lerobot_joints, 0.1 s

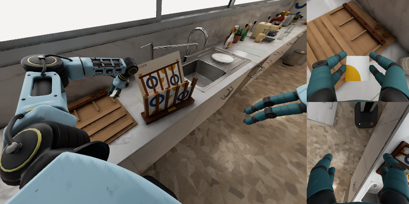R joints -37 135 68 110 -50 94 150, 380 -158 1306, 0 0 -100, 0 100 0, 112, tips 19 -66 131, 19 66 131, -19 66 131, -19 -66 131. L joints 107 69 -122 95 74 -105 -123, 397 509 1082, -33 52 -79, 84 55 0, 51, tips 18 34 131, 19 -33 131, -19 -35 131, -19 35 131. Torso joints 834. Base. Head 32 49. Camera 121 42 1531, 56 34 -75, 52 -85 0
{"right_j1.pos": -37.1, "right_j2.pos": 135.4, "right_j3.pos": 68.1, "right_j4.pos": 110.4, "right_j5.pos": -50.4, "right_j6.pos": 94.4, "right_j7.pos": 150.1, "right_grip.pos": 100, "right_thumb_x.pos": 18.6, "right_thumb_y.pos": -65.9, "right_thumb_z.pos": 131.2, "right_index_x.pos": 18.6, "right_index_y.pos": 65.7, "right_index_z.pos": 131.2, "right_middle_x.pos": -18.6, "right_middle_y.pos": 65.7, "right_middle_z.pos": 131.2, "right_ring_x.pos": -18.6, "right_ring_y.pos": -65.7, "right_ring_z.pos": 131.2, "left_j1.pos": 106.5, "left_j2.pos": 69.5, "left_j3.pos": -121.6, "left_j4.pos": 95.0, "left_j5.pos": 73.6, "left_j6.pos": -105.3, "left_j7.pos": -123.3, "left_grip.pos": 46, "left_thumb_x.pos": 18.1, "left_thumb_y.pos": 33.9, "left_thumb_z.pos": 130.5, "left_index_x.pos": 18.6, "left_index_y.pos": -33.3, "left_index_z.pos": 130.8, "left_middle_x.pos": -18.6, "left_middle_y.pos": -34.8, "left_middle_z.pos": 131.2, "left_ring_x.pos": -18.6, "left_ring_y.pos": 34.8, "left_ring_z.pos": 131.2, "t1.pos": 833.9, "forward.pos": 0.0, "left.pos": 0.0, "turn_left.pos": 0.0, "pan.pos": 31.5, "tilt.pos": 48.7}

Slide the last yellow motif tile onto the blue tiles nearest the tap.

{"right_j1.pos": -37.2, "right_j2.pos": 135.5, "right_j3.pos": 68.1, "right_j4.pos": 110.3, "right_j5.pos": -50.5, "right_j6.pos": 94.4, "right_j7.pos": 150.0, "right_grip.pos": 100, "right_thumb_x.pos": 18.6, "right_thumb_y.pos": -65.8, "right_thumb_z.pos": 131.2, "right_index_x.pos": 18.6, "right_index_y.pos": 65.7, "right_index_z.pos": 131.2, "right_middle_x.pos": -18.6, "right_middle_y.pos": 65.7, "right_middle_z.pos": 131.2, "right_ring_x.pos": -18.6, "right_ring_y.pos": -65.7, "right_ring_z.pos": 131.2, "left_j1.pos": 106.5, "left_j2.pos": 69.4, "left_j3.pos": -121.6, "left_j4.pos": 94.9, "left_j5.pos": 73.7, "left_j6.pos": -105.3, "left_j7.pos": -123.4, "left_grip.pos": 46, "left_thumb_x.pos": 18.2, "left_thumb_y.pos": 34.1, "left_thumb_z.pos": 130.5, "left_index_x.pos": 18.6, "left_index_y.pos": -33.6, "left_index_z.pos": 130.9, "left_middle_x.pos": -18.6, "left_middle_y.pos": 0.2, "left_middle_z.pos": 120.1, "left_ring_x.pos": -18.6, "left_ring_y.pos": 0.4, "left_ring_z.pos": 120.2, "t1.pos": 833.9, "forward.pos": -1.3, "left.pos": 2.0, "turn_left.pos": -0.6, "pan.pos": 31.5, "tilt.pos": 48.7}
